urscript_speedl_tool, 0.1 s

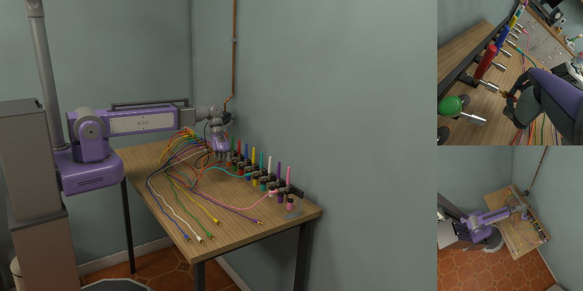R 23 639 1425, -4 99 12, 35 13 -93, 0, tips 17 38 105, 19 56 103, 7 32 70, -8 29 64, -17 31 57. Base. Camera 742, 0 36 93, 100 0 0

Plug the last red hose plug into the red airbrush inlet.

speedl(in_tool([0.016, 0.000, 0.001, -0.01, 0.05, 0.06]), a=5)
rq_move(255)
set_thumb([0.000, 0.000, 0.000])
set_index([0.000, 0.000, 0.000])
set_middle([0.000, 0.000, 0.000])
set_ring([0.000, 0.000, 0.000])
set_little([0.000, 0.000, 0.000])
set_base([0.000, 0.000, 0.00])
